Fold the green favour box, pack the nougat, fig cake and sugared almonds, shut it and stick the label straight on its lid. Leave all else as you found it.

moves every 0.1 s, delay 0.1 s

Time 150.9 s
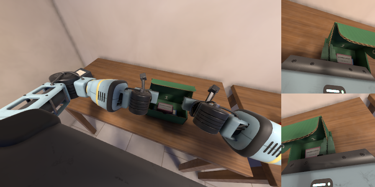C549 R563601325529554579593502464002e617575247 L512600342521551583597499476002e427571319 E520548

R493518489521509498500 L498519489518493489500e512527491
R495520489523505495500 L497521490520496490500e508526490
R497522491523503493500 L496521491521498491500e507525490
R498521492522502493500e490522493 L496520493520499492500e505525488
R499518493518501494500e491517495 L497516494516499493500e502525486
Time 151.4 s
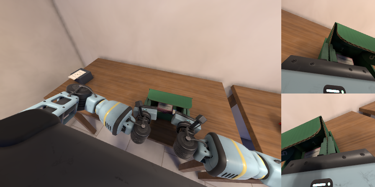C549 R560611319538514591591512460002e611589244 L511611336522512597597491479002e432584314 E520548

R500512496512501496500 L498510496510499495500e499519488
R501507498 Le498510494
L499500500
hold
hold
R501501500500501500518 L499499500500500499518
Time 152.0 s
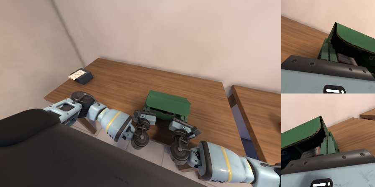C549 R560614318538503592591513462002e609592243 L511614335522502598597490479002e432590311 E520548

hold
hold
hold
R498498494 L498499494499499500500e498506496
R493496483499500500500 L496497482498500500500e494515489
